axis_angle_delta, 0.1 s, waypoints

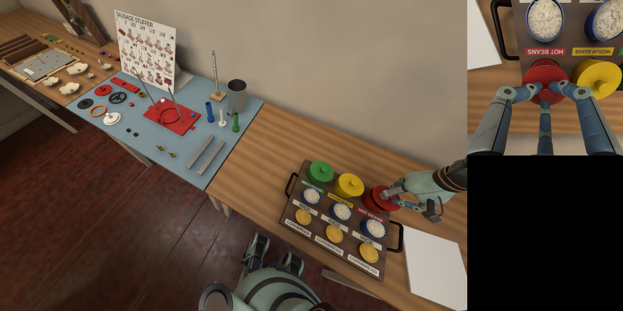R 398 -142 101, -1 0 -100, 51 86 0, 13, tips 0 -13 145, 13 8 145, -13 8 145. Base. Camera 33 242 613, 42 24 -88, 50 -87 0

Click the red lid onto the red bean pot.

position: 0.0 0.0 -1.6; rotation: 0.97 -0.22 -0.06 0.2; gripper: 0.1; thumb: 0.0 1.0 -0.6; index: -1.5 -0.7 -0.9; middle: 1.5 -0.7 -0.8
base: 0.0 0.1 0.0
